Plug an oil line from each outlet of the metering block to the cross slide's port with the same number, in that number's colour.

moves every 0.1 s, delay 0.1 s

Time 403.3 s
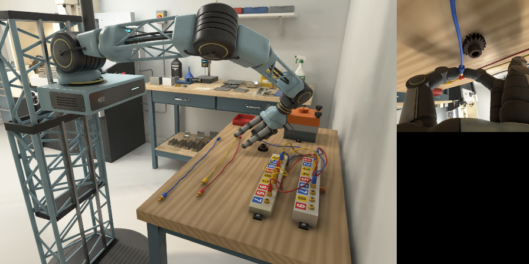C521 R567609523459585533421484441005t500482658i530611668m500511661r470610668e512500439

R500489501t500509495i500499501r500492505
Ri500498501r500492505
Ri500496502r500492504
hold
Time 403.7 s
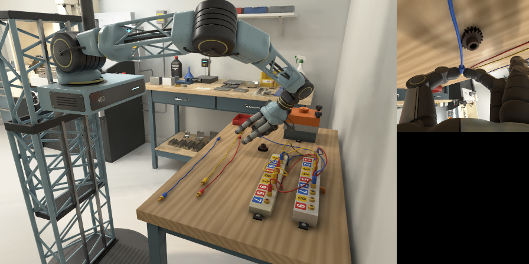C521 R567606523459585533421484441005t500482658i530608670m500510661r470600674e511498438

R500499500i500495503r500495502
R500492499498500498500i500494503r500496502
R499483497496502496500
R499474494494504495500
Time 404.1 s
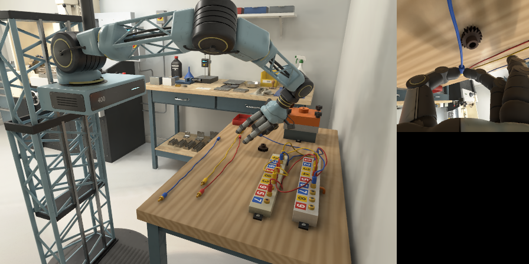C521 R567602523461587531420485443005t500482658i530601674m500510661r470595676e510493438

R499470489491505493500i500496502
R500469486488505491500t500511494i500496502m500484490
R500469485486506491500t500513492m500481488
R501471484485507491500t500514491i500497501m500478486
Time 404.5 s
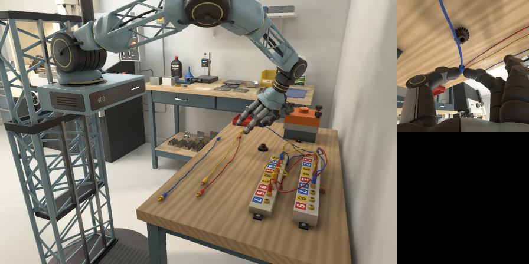C521 R567589517475595519413487452005t500482658i530597676m500511661r470594677e504473439

R501475483485507491500t500515490m500477484
R500478482485507491500t500517490m500475484r500501499
R501481481484507492500i500502499m500475483r500502499
R501483481484507493500t500517489m500474482r500503499
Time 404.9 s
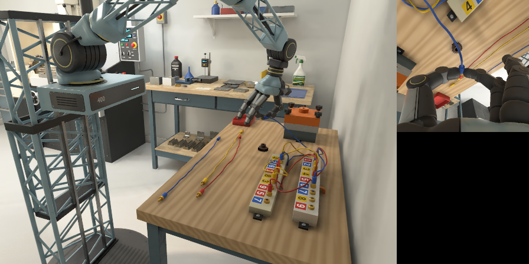C521 R568580508489599499407489465005t500483658i530595676m500511662r470595676e498453446

R501486481484507494500t500517488m500473480
R502488479483508494500t500516489m500474482r500500499
R502490479483508495500t500518488i500499500m500472480r500498500
R502493479483507495500m500471478
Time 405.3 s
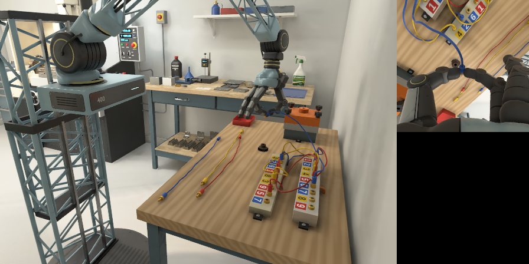C521 R569575500496598480403491477005t500483658i530597675m500511662r470596675e495445455

R502495478482507496500t500519487i500498501r500499501
R502497477482508496500
R503499477482508497500
R503501476482508498500
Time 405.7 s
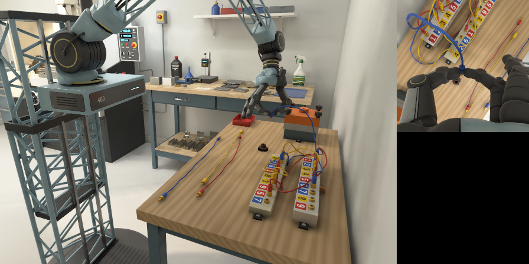C521 R570572489498589454401493492005t500483658i530595676m500511662r470595676e496441468

R503503476482508498500
R503505475482508499500
R503507475482508499500
R503510474482508500500
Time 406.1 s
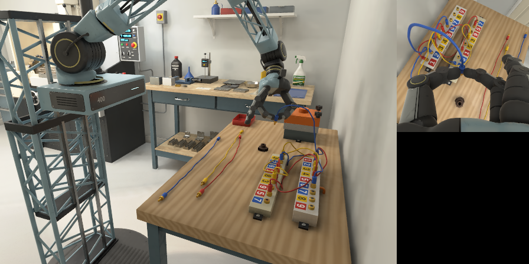C521 R571573479493576436400495504005t500483658i530595676m500511662r470595676e500445475

R503513473482508500500
R503518472483508501500
R503523473483508502500
R503528479485507502500
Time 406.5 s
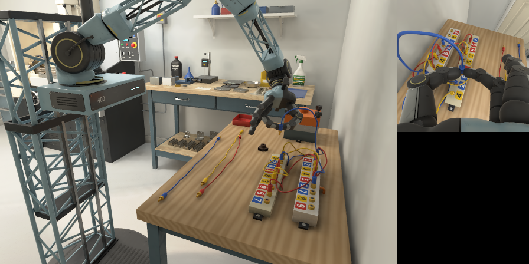C521 R572579467484558420402497518005t500483658i530595676m500511662r470595676e508457483

R502530485489505501500
R501529490493502501500
R500526493t500517488i500499500m500472481r500499500
R499521497t500514490i500497501m500477485r500496501
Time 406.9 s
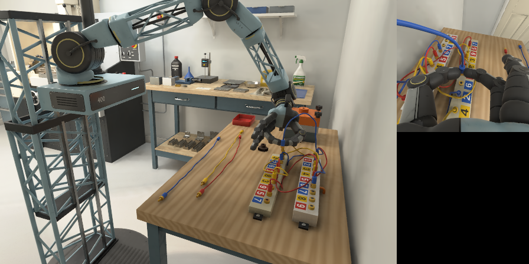C521 R573593460477545414403498525005t500483658i530594676m500511662r470595676e516477487

R499515500t500511493i500494502m500482490r500494502
R500509500t500510494i500497501m500485491r500498501
Rt500510495i500501500m500483489r500501500
Rr500503499
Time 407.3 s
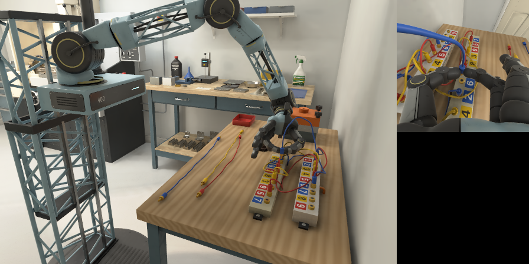C521 R573597460477545414403498524005t500483658i530590678m500511662r470591678e517480488

hold
hold
R499503502501500499500i500501499r500502499
R499505503502500499500
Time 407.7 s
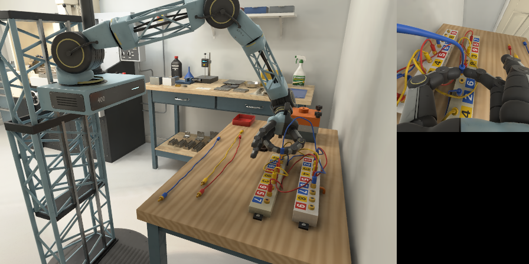C521 R573597460478546414403498524005t500483659i530593677m500511662r470593677e517480488

R499507503502500500500
R500508503502501500500
R500507502502501500500
R499505501
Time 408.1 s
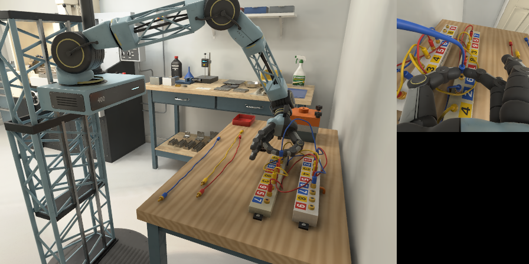C521 R573600461477548415403498525005t500483659i530594676m500511662r470594676e518481487

R499503500
hold
hold
hold
R499503499
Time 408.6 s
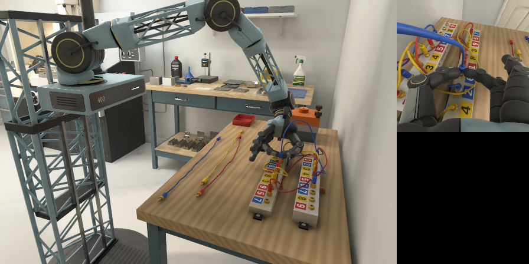C521 R573601461477549416403498525005t500483659i530594676m500511662r470594676e518482487

R499506499501500500500
R499506498
R499505498
R499505499
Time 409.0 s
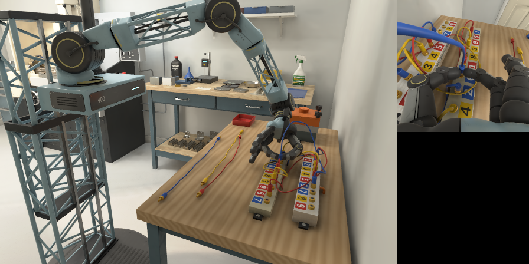C521 R572604461477550416403497525005t500483659i530594676m500511662r470594676e518483486

R500504500
R500503500t500511494i500501500m500481488
Rt500513493m500479486
Rt500514492m500476484
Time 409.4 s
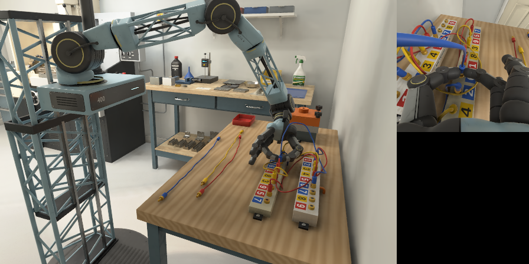C521 R572605461477550416403498525005t500483659i530595676m500511662r470594676e518484487

Rt500516490m500474481
Rt500518488m500470478
R500505500t500519487m500469476
R500508500
hold
R499504500
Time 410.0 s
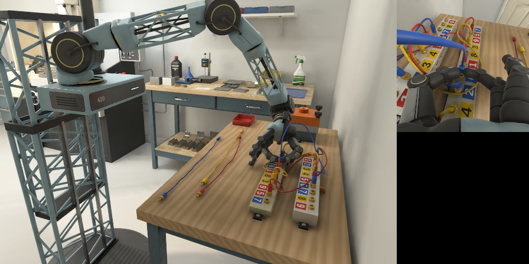C521 R572606461477549416403498525005t500483659i530595676m500511662r470594676e519485487

hold
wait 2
R500501499t500518488i500502499m500472479r500503499
R500500499t500509494i500514493m500486489r500514493
Rt500499498i500517491m500503496r500519489
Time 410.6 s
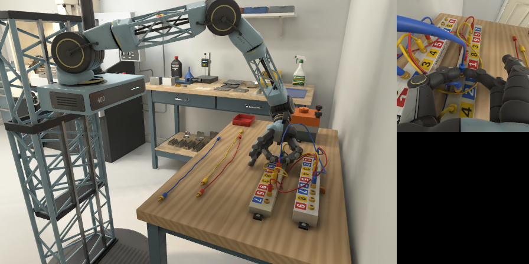C521 R572606461477550416403498525004t500483659i530596676m500511662r470596676e519485487

R499499499t500495499i500521487m500509498r500521487
R499490498t500494499i500516489m500511498r500518487
R499481496t500493500i500513490m500509501r500512491
R498481495t500496500i500508493m500503500r500507494
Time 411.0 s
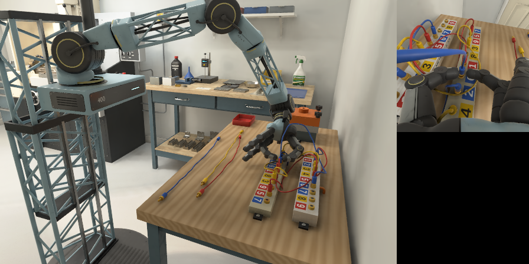C521 R572604460477550416403497525017t500479658i530619662m500519659r470620661e518484486

R498486495m500500501
R499493497500500500500t500500501
Ri500503497
hold
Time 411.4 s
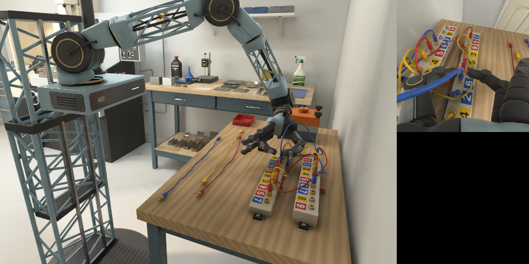C521 R572599459478550416403497524021t500477658i530622659m500520660r470624657e517478485

Rt500501500
Rt500502500i500503497m500498500
Rt500505500m500495500
Rt500505500m500495500
Rt500505500i500503497m500495500
Rt500504500m500495500
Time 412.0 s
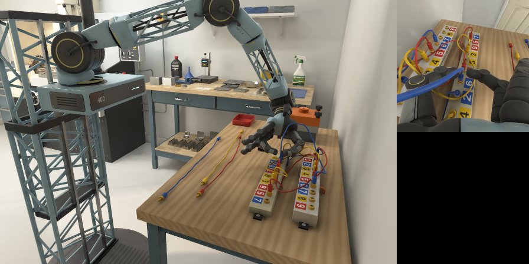C521 R572599459478550416403497524012t500481658i530621660m500516660r470624657e517478485

Rt500504500m500495500
Rt500504500m500495500
Rt500504500m500495500
Rt500504500m500495500
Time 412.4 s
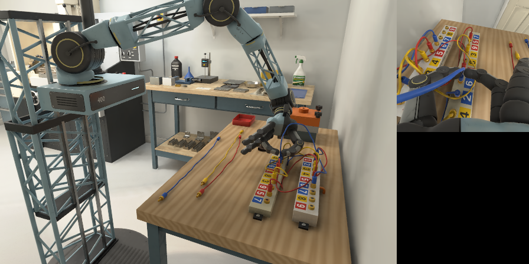C521 R572599459478550416403497524003t500485659i530621660m500511660r470624657e517478485

Rt500505499m500494499
Rt500506499m500494499
Rt500507495i500502498m500488493r500497502
Rt500514490i500499501m500478485r500493506
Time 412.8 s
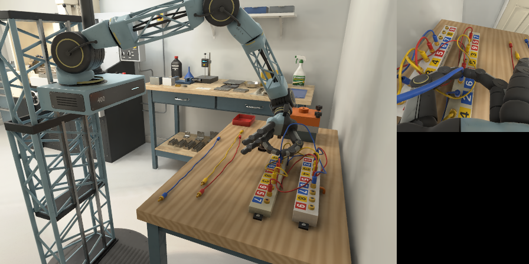C521 R572599459478550416403497524000t500487660i530621660m500509662r470624657e517478485

Rt500519486i500495504m500471477r500492506
Ri500493506m500473479r500492506
R500503500i500492506m500474481r500492506
R500507500i500493505r500492505
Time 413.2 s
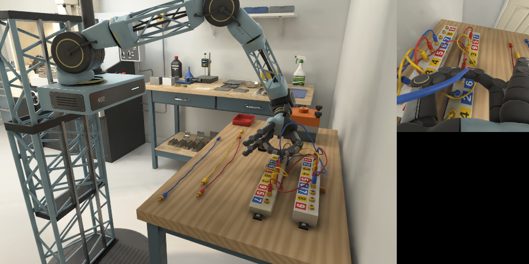C521 R572599459478550416403497525000t500489657i530615665m500506659r470615664e517479485

R500510500i500495503r500492505
R500512500r500492505
R499514499t500516489i500501499r500492504
R499515499r500493504
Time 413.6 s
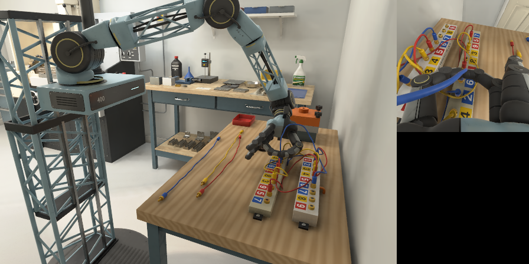C521 R572602459478550416403498525000t500489657i530604673m500506658r470606670e518481485

R499516500t500516490r500493504
R499519500
R499520501m500475484r500495503
Rr500495502
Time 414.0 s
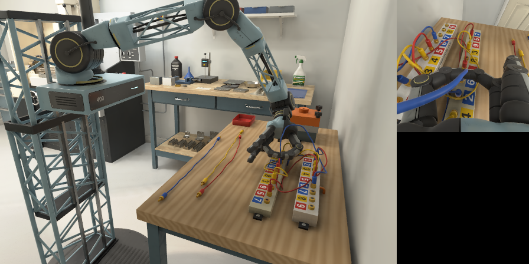C521 R572602458478550416403499525000t500490655i530603673m500506657r470599674e518482485

hold
hold
R498509501t500513493i500503498m500478487r500503499
R498499502t500502498i500513491m500492495r500512494
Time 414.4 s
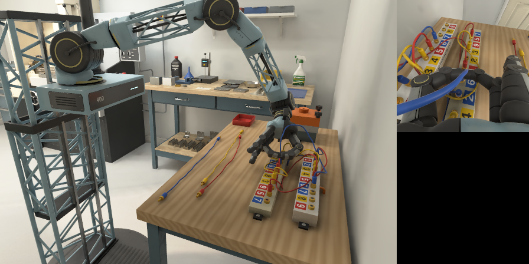C521 R572602458478550416403499525000t500490655i530603673m500506657r470594676e517481485

R500493505t500490501i500520485m500510501r500522488
R502489511t500486502i500518487m500516502r500521487
R504484517t500486502m500518503r500516489
R506480523i500505496m500511502r500512491
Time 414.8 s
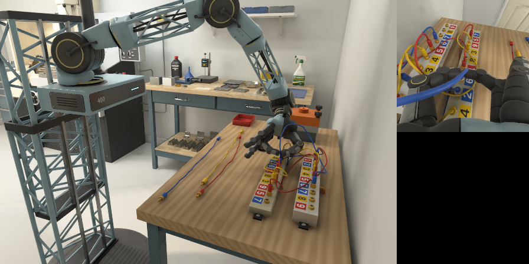C521 R572599461478550416403498524008t500483657i530616664m500513658r470613666e517479486

R507477528t500497501i500505495m500504501
R508477532
R509477535t500501500m500499500
R509478536i500503497
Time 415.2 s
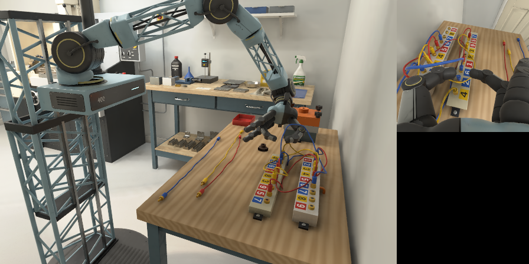C521 R576589475478550416403497524026t500475658i530620661m500523660r470624657e516476494

R508482532i500503497
R507486528i500503497
R506489522i500503497
R504492517i500503497
